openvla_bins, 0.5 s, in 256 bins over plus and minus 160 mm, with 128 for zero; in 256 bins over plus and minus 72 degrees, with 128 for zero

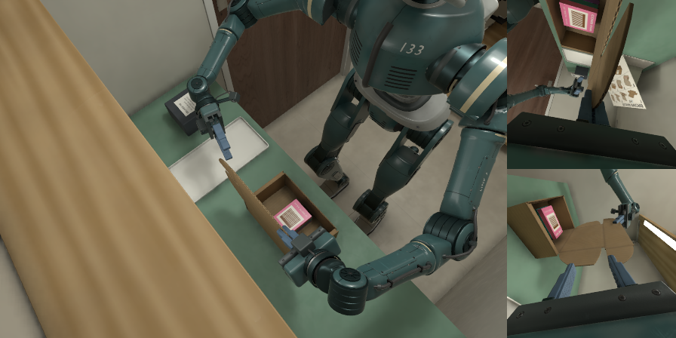R -73 -50 989, 41 86 -32, -2 -34 -94, 60. L 67 139 790, -44 -32 84, -79 59 -19, 2. Base. Camera 1060, -10 -43 -90

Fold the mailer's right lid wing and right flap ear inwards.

110 174 103 120 134 126 138 128 128 128 128 128 128 0 128 128 128
